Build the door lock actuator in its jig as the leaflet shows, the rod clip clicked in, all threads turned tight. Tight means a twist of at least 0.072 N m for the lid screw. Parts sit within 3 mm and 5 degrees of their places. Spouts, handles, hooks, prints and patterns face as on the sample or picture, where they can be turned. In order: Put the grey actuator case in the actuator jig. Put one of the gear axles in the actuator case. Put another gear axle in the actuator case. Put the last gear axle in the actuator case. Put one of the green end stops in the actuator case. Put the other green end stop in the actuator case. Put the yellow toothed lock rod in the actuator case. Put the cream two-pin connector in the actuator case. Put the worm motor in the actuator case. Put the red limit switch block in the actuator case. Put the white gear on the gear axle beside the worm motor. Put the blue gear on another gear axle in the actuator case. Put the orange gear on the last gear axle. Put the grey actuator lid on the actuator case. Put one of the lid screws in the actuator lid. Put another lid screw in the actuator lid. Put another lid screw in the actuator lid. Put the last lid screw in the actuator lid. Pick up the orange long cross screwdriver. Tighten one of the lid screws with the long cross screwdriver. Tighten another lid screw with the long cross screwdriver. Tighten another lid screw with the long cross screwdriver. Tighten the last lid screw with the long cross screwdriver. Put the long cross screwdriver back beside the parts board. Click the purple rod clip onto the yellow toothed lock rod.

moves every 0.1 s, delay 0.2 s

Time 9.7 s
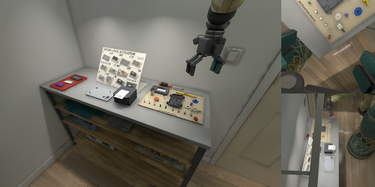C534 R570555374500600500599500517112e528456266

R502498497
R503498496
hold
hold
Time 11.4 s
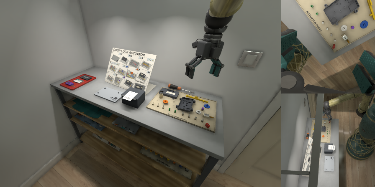C534 R570559373500600495599501515112e530456271

R498518498494502499500e521500513
R497520498493502499500e524501515
R497521499492503499500e527503517
R497522499492503499500e529504518
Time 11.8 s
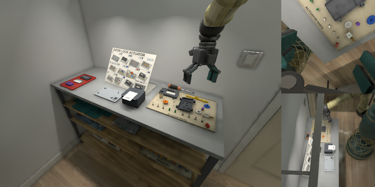C534 R569567373500599486599501512112e538456276

R496522498493502498500e530504518
R496523498493502497500e533505519
R497522499494503497500e534507519
R497522500494503497500e536509519
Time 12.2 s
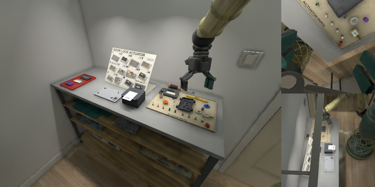C534 R567577372502597474600500508112e550457284

R496521500494502497500e537511520
R496521500495502497500e538512519
R497520501497502496500e539514519
R497519502498502496500e539516518
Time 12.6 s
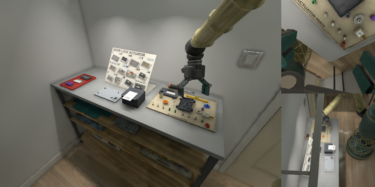C534 R566586372506594465600495504112e565461292

R497518503499503496500e540518518
R497517505499503496500e540520518
R498515506501503496500e540521516
R498515507502504496500e540522515
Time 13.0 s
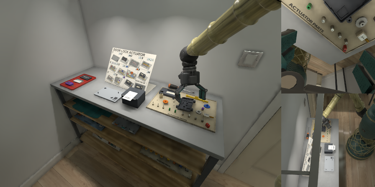C534 R565594373510592462599489500112e582468300

R499513507503505497500e540523513
R499512509504505497500e539524512
R500510510505505497500e537525510
R500509510506505497500e535526508
